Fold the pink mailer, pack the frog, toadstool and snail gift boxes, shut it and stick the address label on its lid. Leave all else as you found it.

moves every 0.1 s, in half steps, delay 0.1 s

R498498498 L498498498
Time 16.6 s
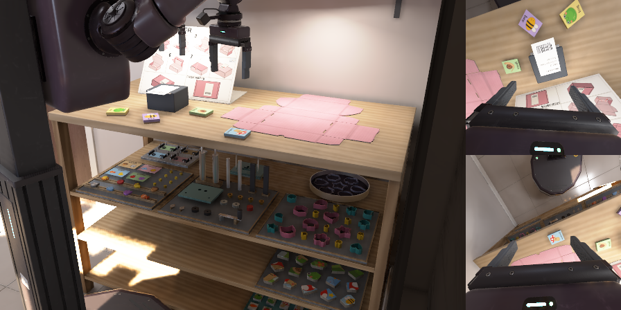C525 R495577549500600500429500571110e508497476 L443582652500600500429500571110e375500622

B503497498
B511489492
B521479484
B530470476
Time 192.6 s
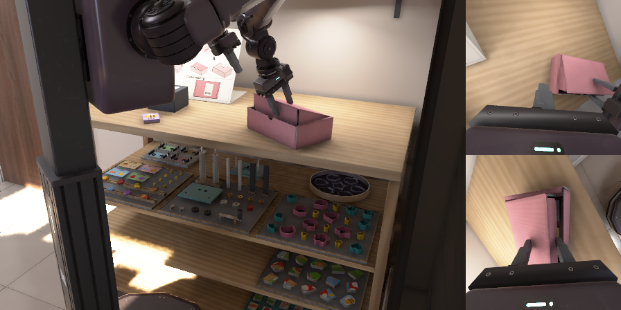C525 R536609570532592522425539447063e530506493 L504590613548588505555474421000e401533634

R489504489479500529500
R485504487478500531500e495510522
R485510487479498529500
R489514487481498525500
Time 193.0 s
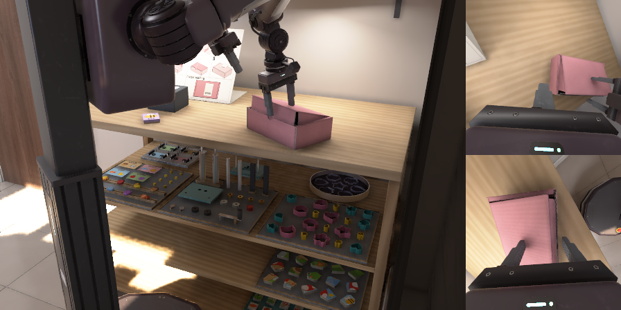C525 R534610569510599507419512443075e529508497 L504590613548588505555474421000e401533634

R491516490487500519500
R494516494491500512500
R496518494496500506500
R498516496
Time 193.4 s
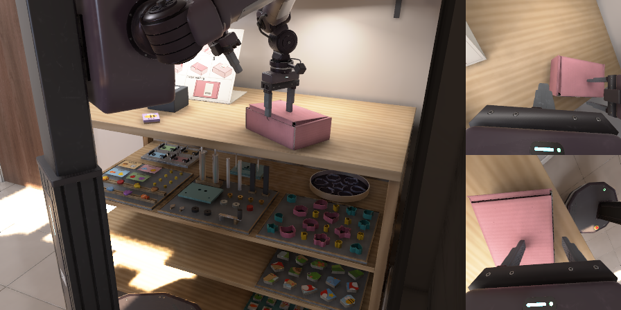C525 R532613568498600498419497442075e529512500 L504590613548588505556474421000e401533634

R498516496
R498514496
hold
hold
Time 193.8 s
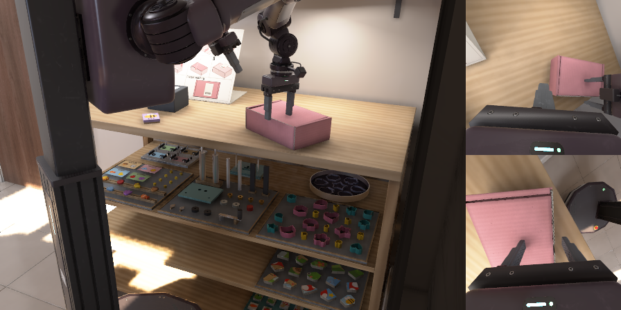C525 R532615568498600499418498442075e529512500 L503590613548587505555474421000e401533634

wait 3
L502500498
hold
hold
L500498498
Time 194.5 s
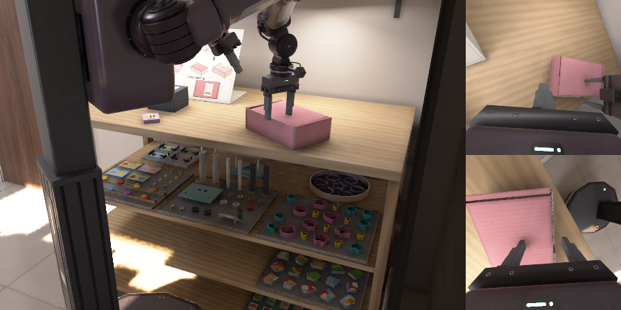C525 R532615568498600499418498442075e529512500 L504590613548588505556474421000e402533634

hold
R498506496
R498484496
R498462494498498502500
R497448488500492502500
R491450482500482500500
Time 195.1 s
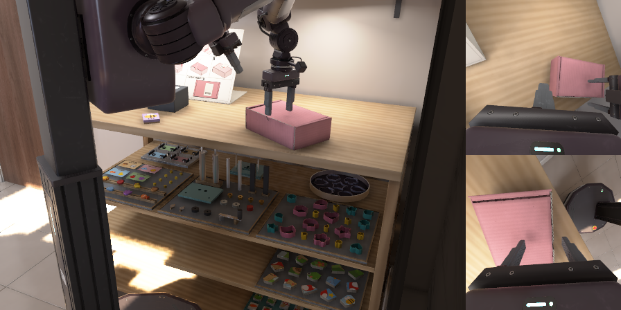C525 R532608567497600498420497440075e528509498 L504591613548588505556474421000e401533634

R487468473500472500500e493470484
R485486469500466500500e497476482
R487492469502464500500e499482482
R487494469502464500500
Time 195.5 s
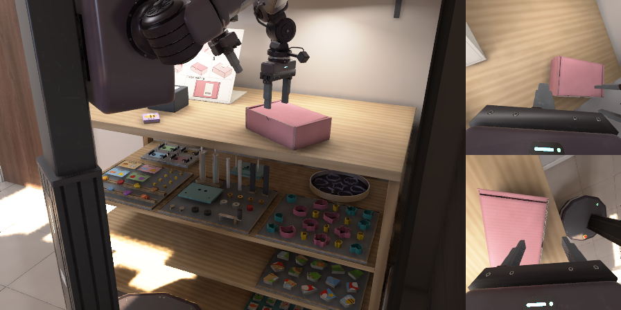C525 R529603562498600499437498422075e528502493 L504590613548587505555474421000e401533634

R486494467500464500500
R485494469500464500500
R485494469502464500500
R485494469502464500500
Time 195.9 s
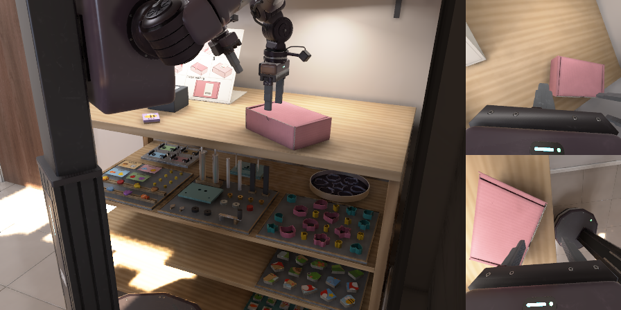C525 R526603555499600499462498408075e528499488 L504590613548588505555474421000e401533634

R485492469500464500500
R486492467500464500500
R486494467502464500500e495482482
R486494467502464500500
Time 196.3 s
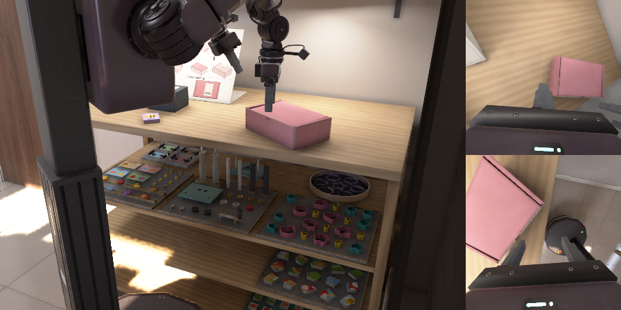C525 R523601549499600499489499401075e527495482 L504590613548588505555474421000e401533634

R485494469500464500500
R485494469500464500500
R485494469500464500500
R485494469502464500500
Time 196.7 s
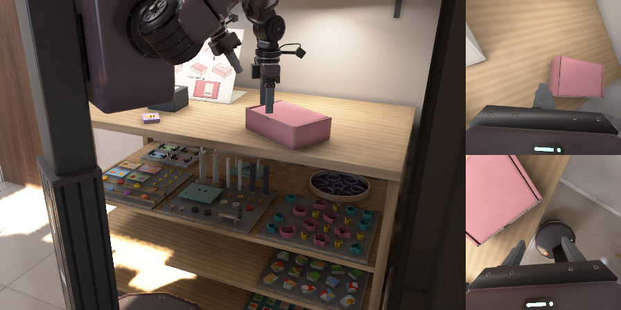C525 R520600542500600499517499402075e526492477 L504590613548588505555474421000e401533634

R485492469502464500500
R486492467500464500500
R485494469500466500500e505506476
R487496473502468500500e507508476
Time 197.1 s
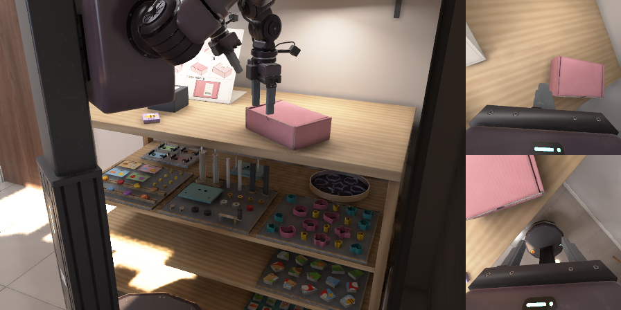C525 R517599536500600500544500410075e526490471 L504590613548588505555474421000e401533634

R491496480500476500500e503502484
R495496486500486500500e500498494
R494498492500494500500
hold
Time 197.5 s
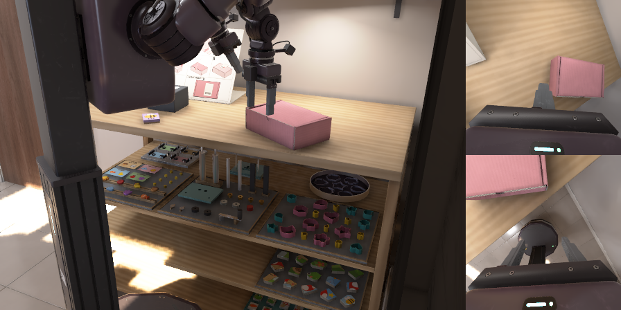C525 R515598533500600500555500417075e526490468 L504590613548588505555474421000e401533634

hold
hold
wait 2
R502500496
hold
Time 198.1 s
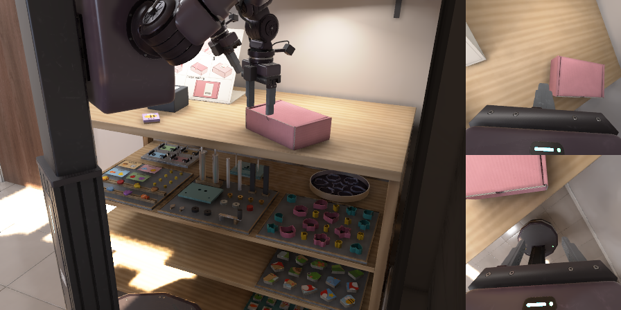C525 R516598533500600500555500417075e526490468 L504590613548588505556474421000e401533634

hold
hold
B498496504
B493486517
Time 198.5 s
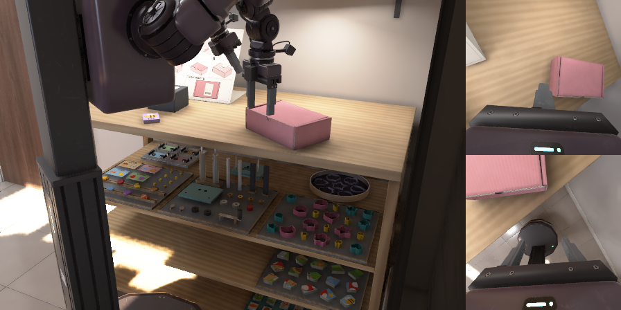C525 R516598533500600500555500417075e526490468 L504591613548588505556474421000e401533633

B486472535
B481460548
B479454554
B479454554
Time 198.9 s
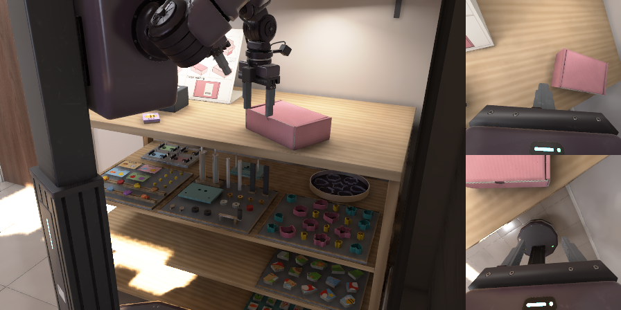C525 R513598527500600500566500425075e533490464 L490590605547587512566474429000e387533612

B482461546
B488472533
B495487516
hold
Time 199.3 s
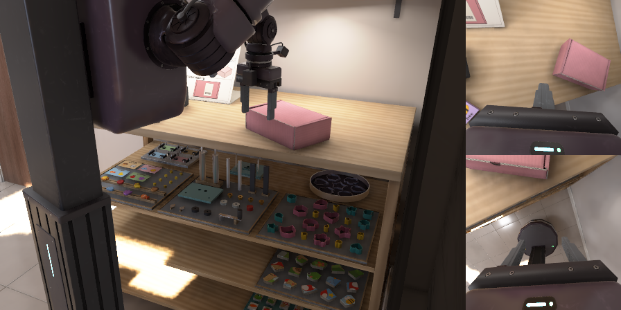C525 R514598522500600501574501432075e538490463 L483590597545588517573475437000e378533594

hold
hold
hold
hold
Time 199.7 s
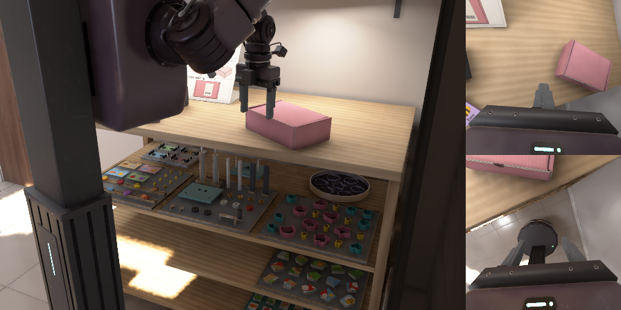C525 R512598524500600500573500432075e538490463 L482591599546588516573474437000e377533594

hold
hold
hold
hold
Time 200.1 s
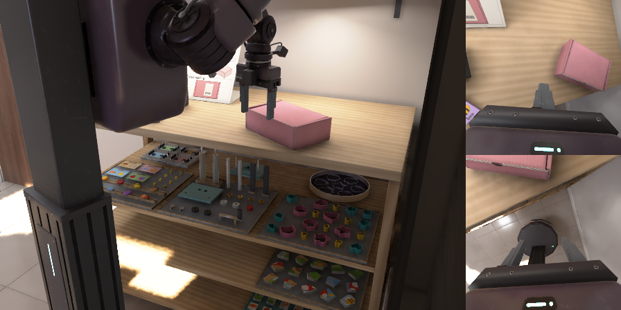C525 R513598523500600500573500432075e538490463 L482590599545588517573474437000e378533594

L492500500500494498538
L484500503498488494500
L476502509496480492500
L467504514495472488500
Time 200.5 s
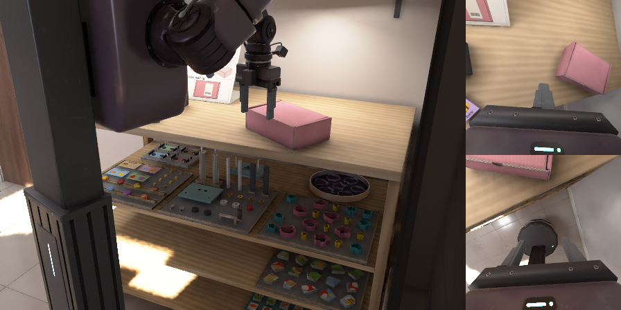C525 R513598523500600500573500432075e538490463 L479591600547586520577471444000e373534592

L461506518495468486500
L461506518495468486500
L461508518495468488500
L461506518495468488500
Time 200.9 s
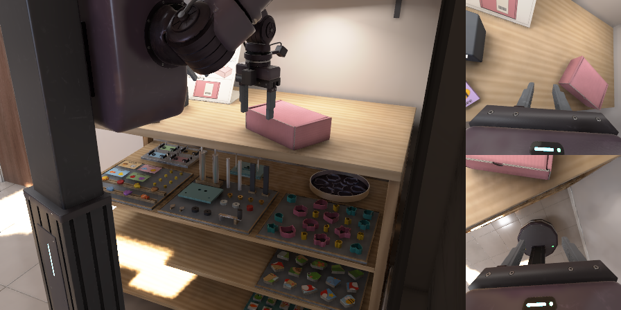C525 R513598523500600500573500432075e538490463 L470593605550582528585460466038e362536587

L461506516495468486500
L461506516495470486500
L461506518495468488500
L461506518493468488500
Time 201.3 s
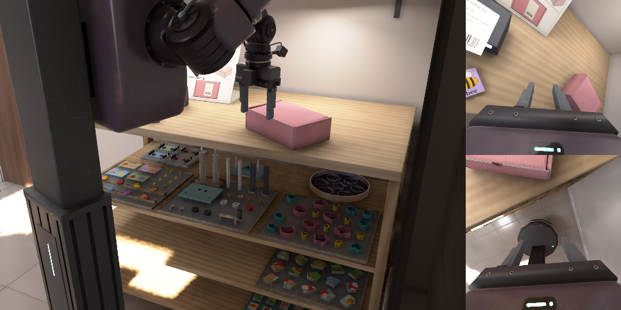C525 R513598523500600500573500432075e538490463 L461594609550578537586450489038e352537580

L459508518495468486500
L459508518495468486500
L459506516495468488500
L459506516495468488500
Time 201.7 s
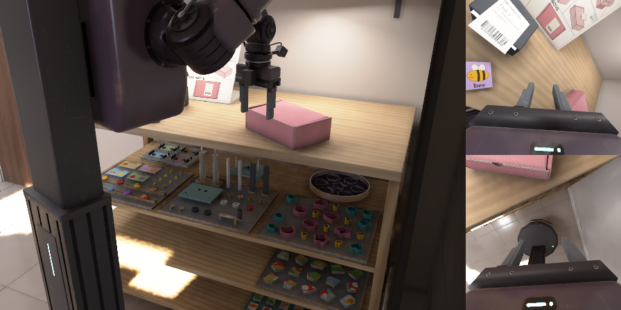C525 R513598523500600500573500432075e538490463 L452596614548575545580441513038e345537573

L461506518495468486500
L459506518495468486500
L459508516495470488500
L459508516495470488500
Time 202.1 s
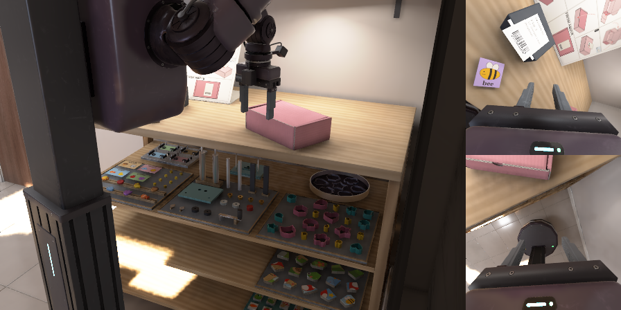C525 R513598523500600500573500432075e538490463 L443598619544573553567434534038e339535567

L457506518495468488500e485502479
L457506516495468486500e485506477
Re500500502 L459506516495468486500e489502481
L459506516495468488500
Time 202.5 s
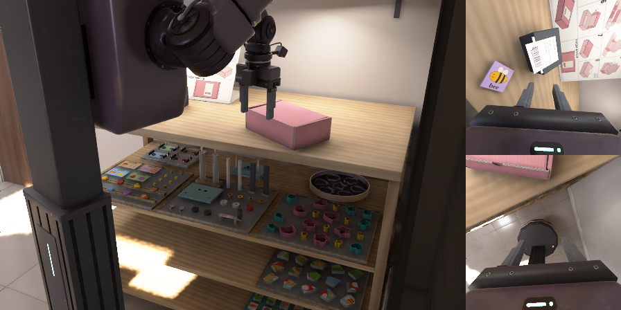C525 R513598523500600500573500432075e538490462 L434601623537571560549430552038e336536561

L461504518495470488500
L463510514494472490500
L474504509496478492500
L484502503498488494500
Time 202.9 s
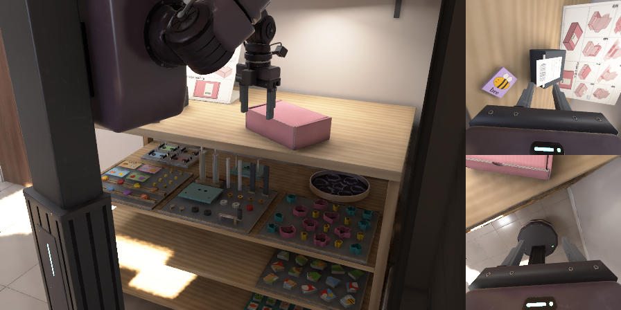C525 R513598523500600500573500432075e538490463 L426602627530571564531429563038e334535559

L492500500
L496498498500498500500
hold
hold
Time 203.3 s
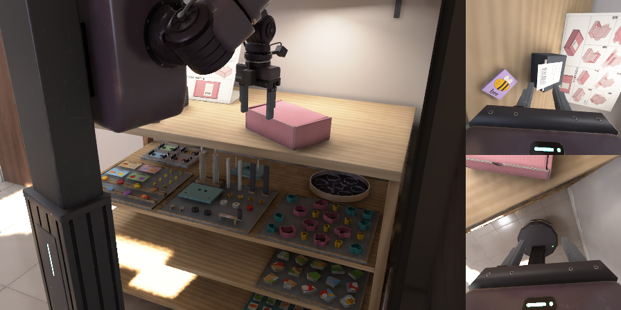C525 R513598523500600500573500432075e538490463 L425602627529570565529429564038e334535558

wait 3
L500496496
hold
L500498496
hold
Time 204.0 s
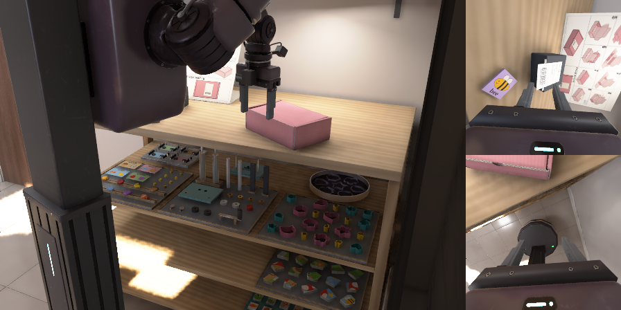C525 R513598523500600500573500432075e538490463 L425602627529570565529429564038e334535558

hold
L504504502
L507512510
L511524519
L513530527
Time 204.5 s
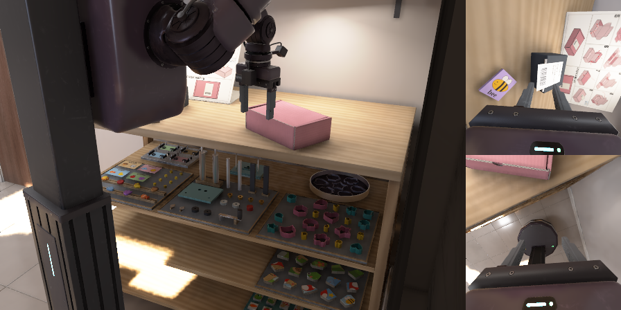C525 R513598523500600500573500432075e538490463 L427605630529571565529429564038e336535561

L515532529
L513530525
L509520516500500502500
L506512508
